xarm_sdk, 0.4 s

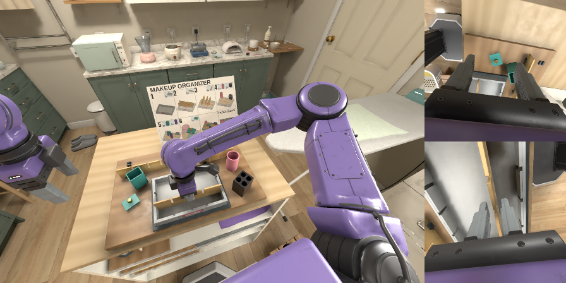R 380 -45 82, 0 0 -100, -100 8 0, 22. L 442 239 236, 0 0 -100, 100 -8 0, 68. Base. Camera 125 -30 586, 65 -26 -71, -37 -93 0
right.set_servo_cartesian([380.1, -45.4, 81.7, 180.0, -0.1, -94.5])
right.set_gripper_position(201)
left.set_servo_cartesian([441.7, 239.5, 235.9, -179.8, 0.0, 85.3])
left.set_gripper_position(614)
base.move(0.0, 0.0, 0.0)

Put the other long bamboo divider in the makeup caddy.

right.set_servo_cartesian([392.6, -64.4, 143.0, 179.6, 0.0, -102.0])
left.set_servo_cartesian([481.2, 188.1, 203.1, -179.8, 0.0, 85.3])
left.set_gripper_position(487)
base.move(0.2, 0.0, 0.0)
